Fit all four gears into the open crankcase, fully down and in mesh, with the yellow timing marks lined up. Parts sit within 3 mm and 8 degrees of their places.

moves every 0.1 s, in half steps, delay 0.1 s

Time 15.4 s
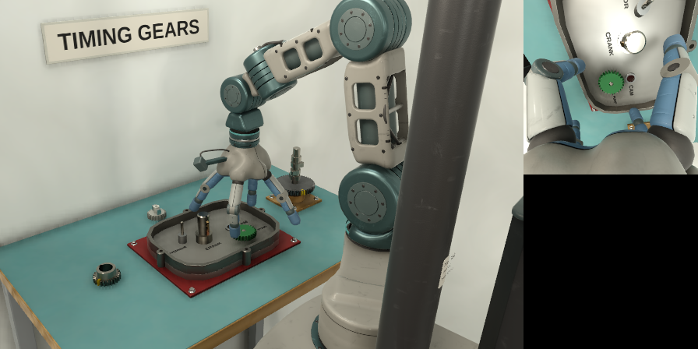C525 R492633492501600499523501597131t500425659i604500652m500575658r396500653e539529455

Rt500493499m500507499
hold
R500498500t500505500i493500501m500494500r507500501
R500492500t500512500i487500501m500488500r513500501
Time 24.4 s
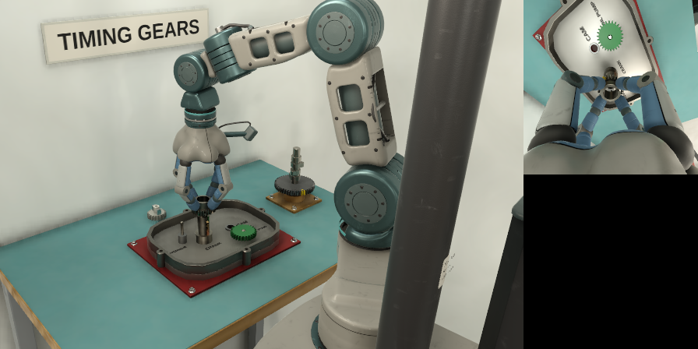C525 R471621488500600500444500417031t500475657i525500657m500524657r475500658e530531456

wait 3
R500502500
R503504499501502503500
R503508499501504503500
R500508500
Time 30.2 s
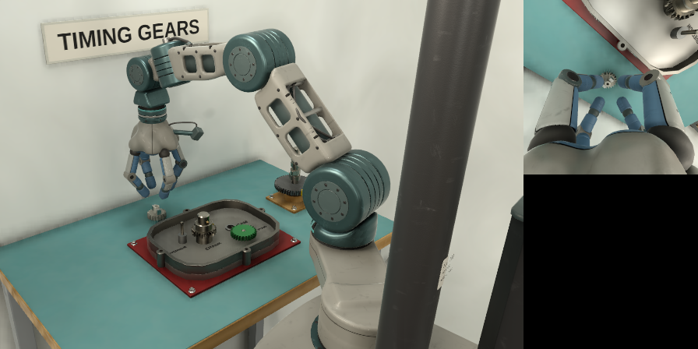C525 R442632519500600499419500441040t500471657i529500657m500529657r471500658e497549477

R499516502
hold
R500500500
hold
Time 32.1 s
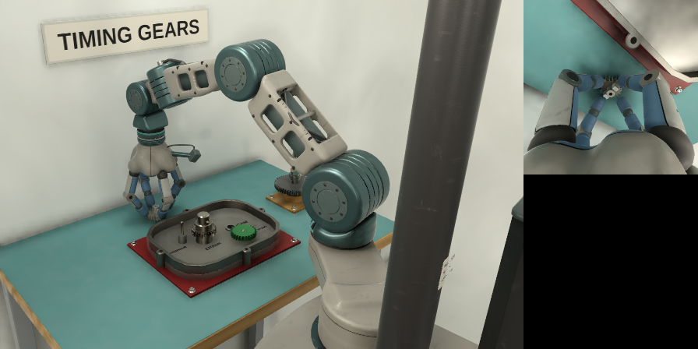C525 R440644520500600500418500442038t500471657i529500657m500528657r472500658e494553479

Rt500504500i495500500m500495500r504500500
Ri495500500m500495500r504500500
Rt500504500i498500500m500495500r501500500
Rt500504501i501500500m500495500r499500500
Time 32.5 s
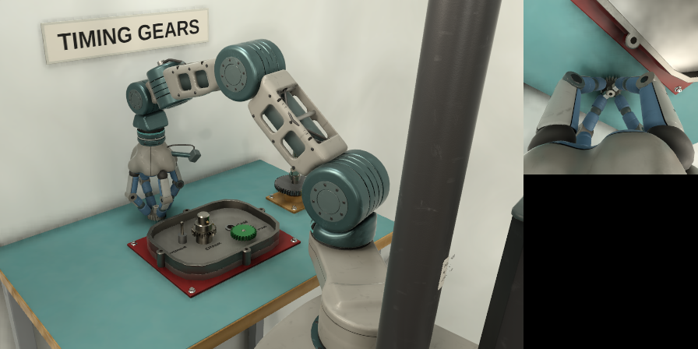C525 R440644520500600500418500442027t500477657i524500658m500522657r477500658e494553479

Rt500504500m500495500r500500499
Rt500504500m500495500
Rt500499500m500495500
Rt500501500i498500499m500499500
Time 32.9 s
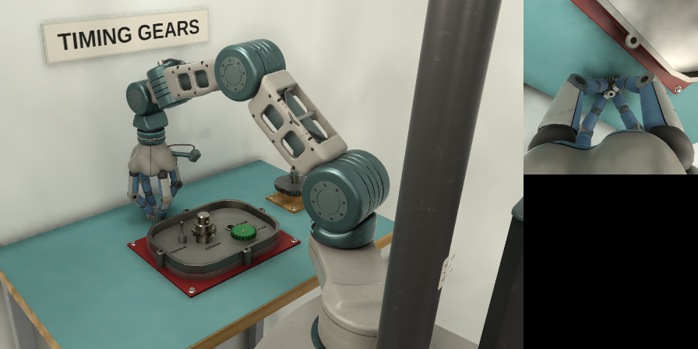C525 R440644520500600500418500442017t500481657i525500658m500517657r476500657e494553479

Rt500503499i493500498m500496498r505500499
Rt500507497i489500495m500492495r509500496
Rt500507496i487500494m500489494r512500495
hold
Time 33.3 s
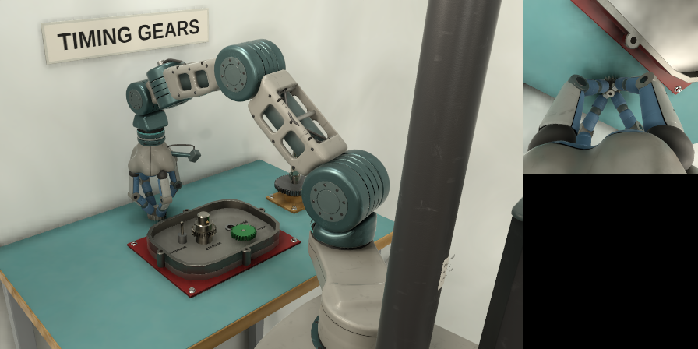C525 R440644520500600500418500442011t500484657i523500657m500514657r478500657e494553479

Rt500504498m500491495
hold
hold
R500490500
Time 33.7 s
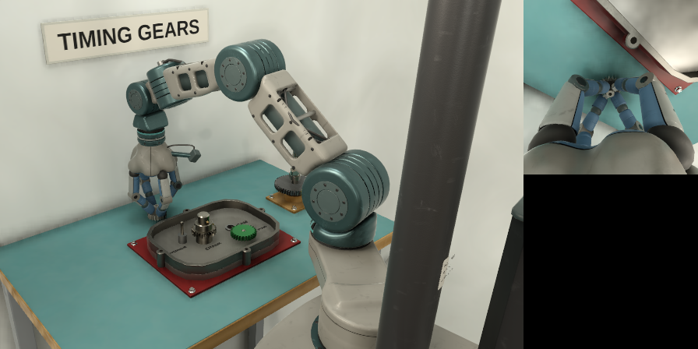C525 R440644520500600500418500442010t500484656i522500657m500513656r478500657e494553479

R501478498500498500500
R503458491500496500500
R509442482500494500500e522478485
R521432465500488500500
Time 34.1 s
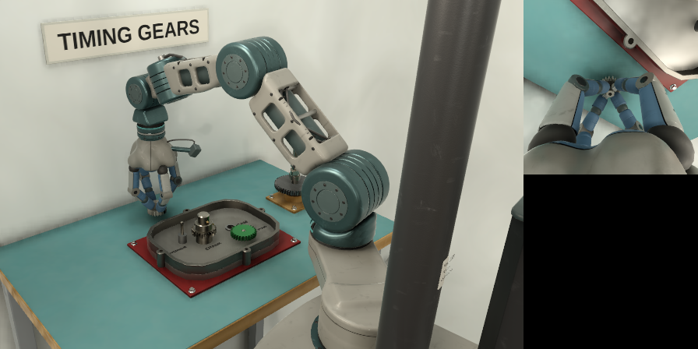C525 R441639519500600500419500441010t500484656i522500657m500513656r478500657e495551477

R534432446500480500500
R542444430498474499500
R545458421498472499500
R549474418498470499500
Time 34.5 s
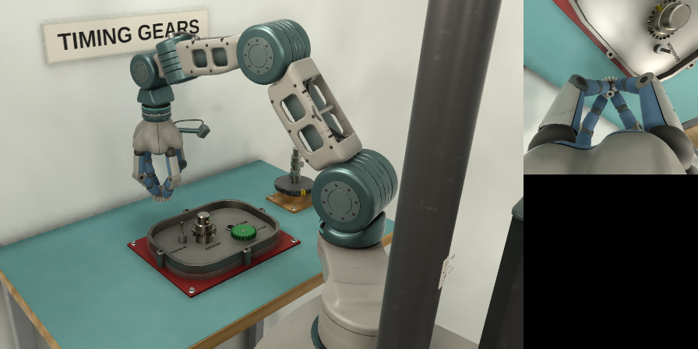C525 R447626509500600500428500431010t500484656i522500657m500513656r478500657e505542470

R549486416499470497500
R544498424499472497500
R535508438498476499500
R523514459498484499500
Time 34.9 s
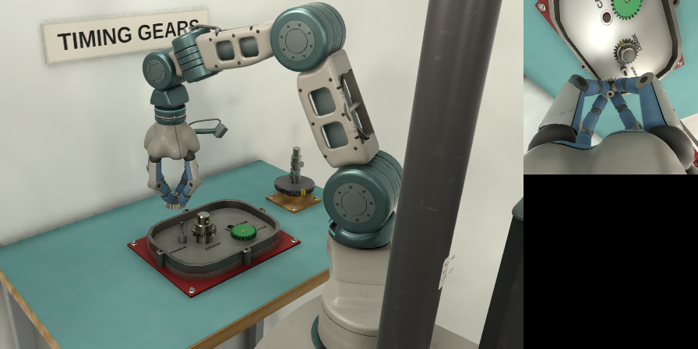C525 R457622492500600501444501417010t500484656i522500657m500513656r478500657e518534460

R513514477m500492496r512500495
R505510491500498500500
hold
R500500500498500499500
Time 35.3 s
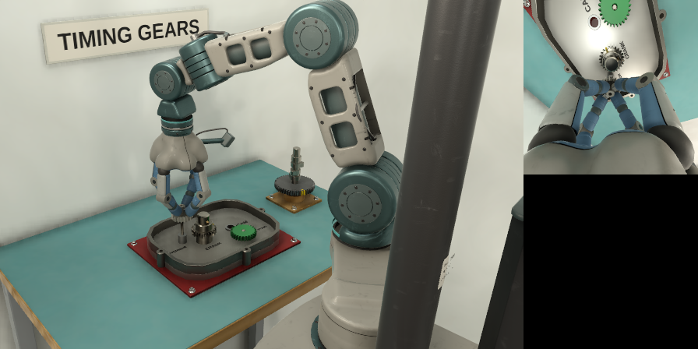C525 R460625486500600500450500413010t500484656i522500657m500513656r478500657e522533457

hold
hold
hold
hold
R500502500502500501500
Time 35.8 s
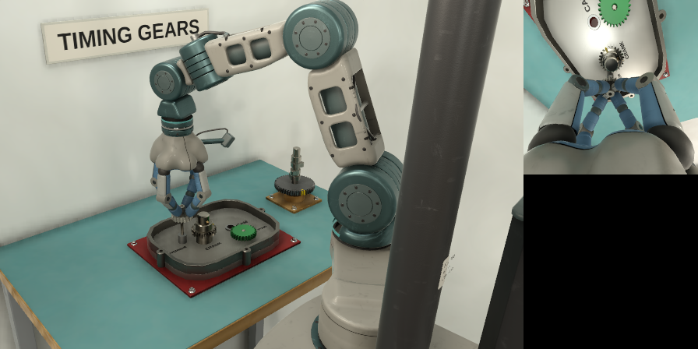C525 R460625486500600500450500413010t500484656i522500657m500513656r478500657e521533458

R498506499504500501500
R499510497
R501512498501502503500
R500512500
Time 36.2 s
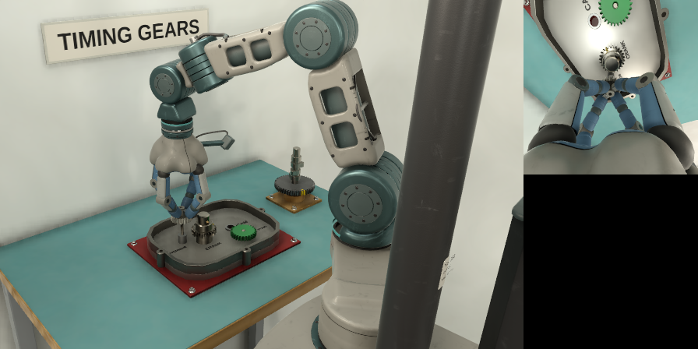C525 R460626485500600501450501413010t500484656i522500657m500513656r478500657e521533457

R500510500500500500500
R500510500
R500512500
R502510501
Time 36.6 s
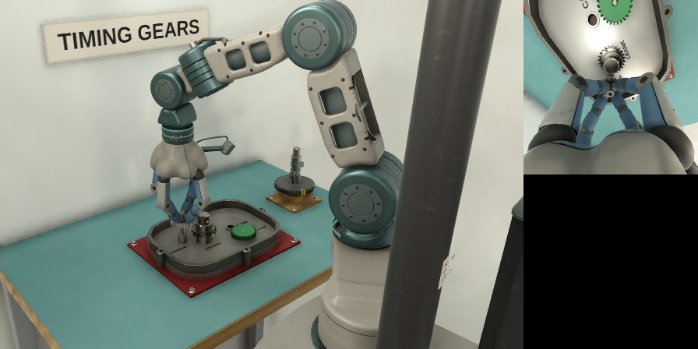C525 R460628485499600501450501414010t500484656i522500657m500513656r478500657e521533458

R500510500
R500510500
R500512500
R500512500
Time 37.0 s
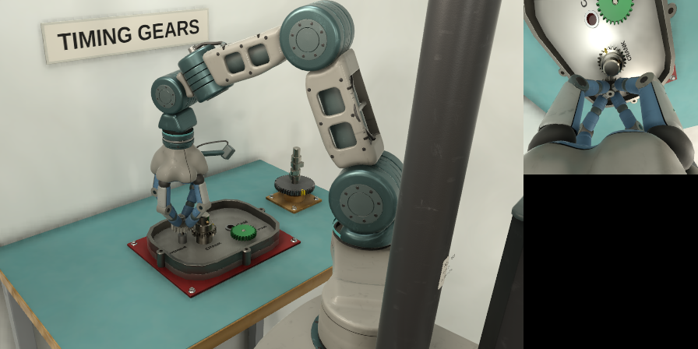C525 R460631485499600501450501414010t500484656i522500657m500513656r478500657e520534458

R500512500
R500510500
R500510500
R500508500t500503499i488500495r513500494
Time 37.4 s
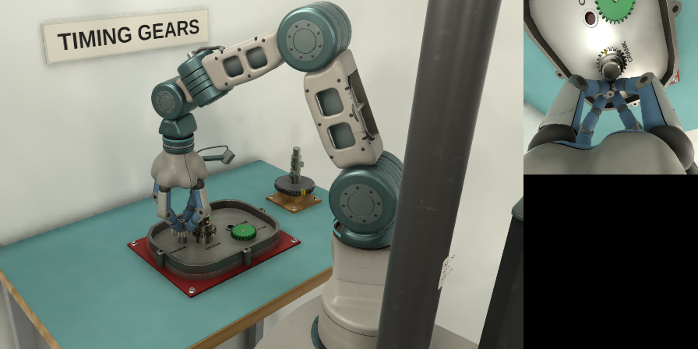C525 R460633485499600501450501414010t500484656i522500657m500513656r478500657e519534458

hold
hold
hold
R500494500
